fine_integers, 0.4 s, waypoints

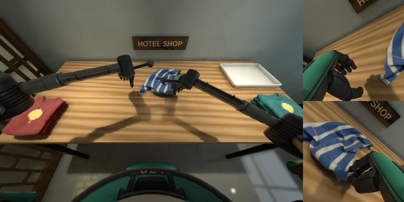R 537 -140 867, 4 0 -100, 100 -5 4, 0, tips 18 47 122, 26 57 126, 5 54 126, -13 49 122, -27 50 110. L 554 122 928, 10 3 -99, -92 -37 -11, 45, tips 15 -17 125, 21 -77 125, 4 -77 126, -12 -77 122, -28 -80 109. Base. Head 0 48. Camera 116 0 1327, 60 0 -80, 0 -100 0
53684,-14048,86720,22548,21459,488,0,1795,4662,12166,2613,5675,12628,463,5371,12553,-1259,4866,12173,-2720,5032,10953,55441,12168,92834,-25247,17184,-1052,4548,1493,-1668,12476,2137,-7683,12529,353,-7750,12555,-1247,-7739,12181,-2796,-7987,10948,0,0,0,5,8388

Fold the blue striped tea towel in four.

54113,-16780,87027,22357,21613,555,0,1873,6880,10986,2006,3788,11824,407,4621,12134,-1259,4859,12174,-2712,5028,10953,55809,9865,90190,-25941,16577,-658,4574,1502,-1644,12476,2134,-7695,12528,356,-7757,12551,-1245,-7758,12184,-2792,-8006,10946,7,7,-4,-4,8383
